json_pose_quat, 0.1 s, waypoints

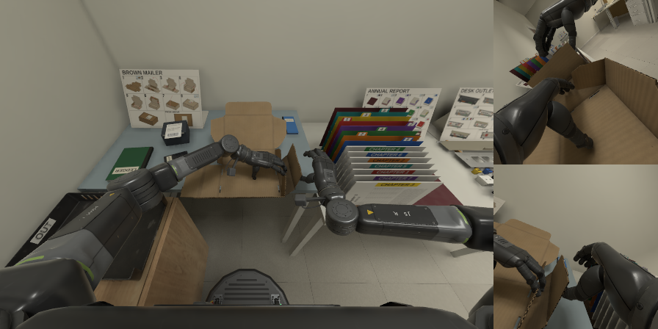R 452 -210 140, 72 16 -67, 69 -20 70, 64, tips 22 7 125, 21 86 125, 4 86 125, -13 86 122, -28 89 109. L 487 -94 35, 1 -35 -94, 8 93 -35, 96, tips 15 17 120, 21 -110 122, 3 -113 123, -13 -113 119, -28 -108 99. Base. Head 0 49. Camera 69 -2 586, 66 0 -75, 0 -100 0
{"right": {"position": [0.452, -0.210, 0.140], "rotation": [0.196, 0.689, 0.600, 0.355], "gripper": 0.064, "thumb": [0.022, 0.007, 0.125], "index": [0.021, 0.086, 0.125], "middle": [0.004, 0.086, 0.125], "ring": [-0.013, 0.086, 0.122], "little": [-0.028, 0.089, 0.109]}, "left": {"position": [0.487, -0.094, 0.035], "rotation": [0.012, 0.037, 0.984, -0.177], "gripper": 0.096, "thumb": [0.015, 0.017, 0.120], "index": [0.021, -0.110, 0.122], "middle": [0.003, -0.113, 0.123], "ring": [-0.013, -0.113, 0.119], "little": [-0.028, -0.108, 0.099]}, "base": [0.000, 0.000, 0.000], "head": [0.001, 0.851]}

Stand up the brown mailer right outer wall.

{"right": {"position": [0.451, -0.257, 0.112], "rotation": [0.200, 0.689, 0.601, 0.352], "gripper": 0.042, "thumb": [0.016, 0.027, 0.123], "index": [0.021, 0.075, 0.125], "middle": [0.004, 0.080, 0.124], "ring": [-0.013, 0.085, 0.122], "little": [-0.028, 0.087, 0.109]}, "left": {"position": [0.486, -0.092, 0.025], "rotation": [0.009, 0.037, 0.982, -0.187], "gripper": 0.095, "thumb": [0.016, 0.017, 0.120], "middle": [0.004, -0.112, 0.123], "ring": [-0.013, -0.111, 0.119], "little": [-0.028, -0.108, 0.100]}, "base": [0.000, 0.000, 0.001], "head": [0.012, 0.844]}
